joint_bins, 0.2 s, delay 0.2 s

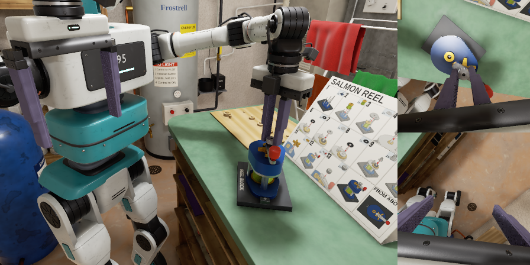R joints -7 136 40 122 -37 85 -130, 297 -226 290, 0 0 -100, 0 -100 0, 128. L joints 103 21 -89 73 -80 98 124, 535 107 181, 1 0 -100, 95 -32 0, 23. Torso joints 383. Base. Camera 670 -462 476, -46 76 -45, 85 52 1

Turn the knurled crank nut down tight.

128 128 128 128 128 128 128 255 126 128 132 128 126 130 51 1 128 128 128 128
